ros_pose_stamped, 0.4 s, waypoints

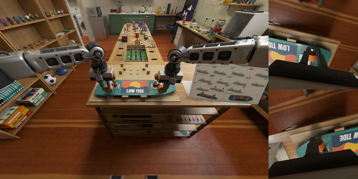R 489 -178 102, 1 1 -100, 2 100 1, 0. L 490 159 115, 0 0 -100, 1 100 0, 24. Base. Head 0 45. Camera 121 0 473, 71 0 -71, 0 -100 0
right_pose: {position: {x: 0.4888, y: -0.1782, z: 0.1015}, orientation: {x: 0.008, y: 1.000, z: 0.004, w: 0.003}}
right_gripper: {position: 0.0000}
left_pose: {position: {x: 0.4895, y: 0.1587, z: 0.1151}, orientation: {x: 0.005, y: 1.000, z: -0.001, w: 0.001}}
left_gripper: {position: 0.0240}
base: {forward: 0.0000, left: 0.0000, turn_left: 0.000}
head: {pan: -0.002, tilt: 0.786}

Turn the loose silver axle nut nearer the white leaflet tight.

right_pose: {position: {x: 0.4886, y: -0.1705, z: 0.1051}, orientation: {x: 0.004, y: 1.000, z: 0.003, w: 0.003}}
left_pose: {position: {x: 0.4897, y: 0.1583, z: 0.1151}, orientation: {x: 0.005, y: 1.000, z: 0.001, w: 0.002}}
base: {forward: 0.0002, left: 0.0000, turn_left: 0.000}
head: {pan: -0.004, tilt: 0.784}
